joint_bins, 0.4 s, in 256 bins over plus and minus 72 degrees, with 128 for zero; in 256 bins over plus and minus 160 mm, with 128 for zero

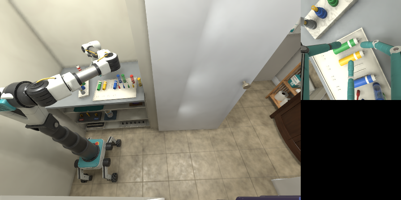R joints 81 53 -90 101 98 -72 102, 569 -201 148, -5 32 -95, 54 -79 -30, 51, tips 0 -32 199, 28 16 199, -28 16 199. Torso joints 477. Base. Camera -407 -776 998, 59 7 -81, -2 -100 -9

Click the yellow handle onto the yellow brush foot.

127 124 118 135 111 118 181 76 128 128 128 128 128 128 128 128 128 128 128 128 128
